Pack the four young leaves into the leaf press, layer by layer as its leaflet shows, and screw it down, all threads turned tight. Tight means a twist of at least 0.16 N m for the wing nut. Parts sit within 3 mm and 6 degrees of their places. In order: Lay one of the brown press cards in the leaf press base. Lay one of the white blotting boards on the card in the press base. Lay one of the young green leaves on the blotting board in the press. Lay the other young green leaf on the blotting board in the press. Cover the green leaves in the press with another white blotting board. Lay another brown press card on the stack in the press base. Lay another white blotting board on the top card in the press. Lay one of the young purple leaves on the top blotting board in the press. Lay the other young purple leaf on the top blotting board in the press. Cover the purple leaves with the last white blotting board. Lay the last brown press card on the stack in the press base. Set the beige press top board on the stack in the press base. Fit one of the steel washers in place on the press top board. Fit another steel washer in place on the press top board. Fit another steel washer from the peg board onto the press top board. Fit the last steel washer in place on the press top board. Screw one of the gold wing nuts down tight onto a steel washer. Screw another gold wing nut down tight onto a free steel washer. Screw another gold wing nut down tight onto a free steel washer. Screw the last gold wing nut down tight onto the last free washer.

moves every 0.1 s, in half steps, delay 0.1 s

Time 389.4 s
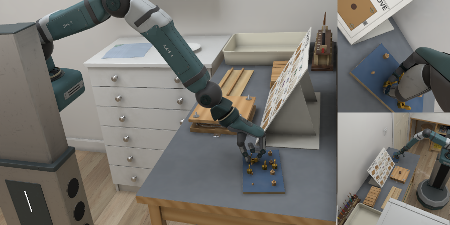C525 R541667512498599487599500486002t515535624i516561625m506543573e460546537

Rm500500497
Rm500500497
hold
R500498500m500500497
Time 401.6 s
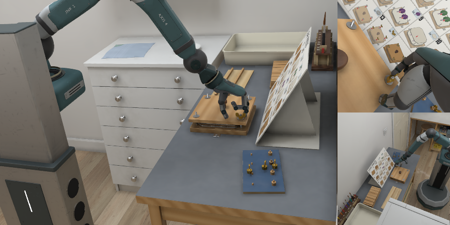C525 R536655562500600500600500497029t515518624i515579626m507544574e456530560

Ri497481497
Ri498481496
Ri499481496
Ri499480496
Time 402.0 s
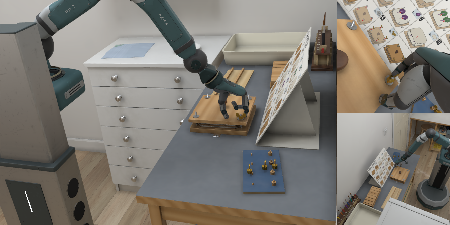C525 R536655562500600500600500497028t515518624i514578625m507544574e456530560

R489500476
R494500484i499480496
R500500492502502502500i500480496
R504498500500500502500i501480496
R504498504500500500500
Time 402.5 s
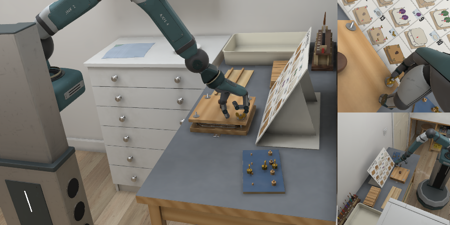C525 R537655562500600500600500497025t515518624i514572625m507544574e457531560

R500500504500500500500i500487497
R496496502i499492498
R496474502i499497499
R496454490500502500500t500507500i499499500
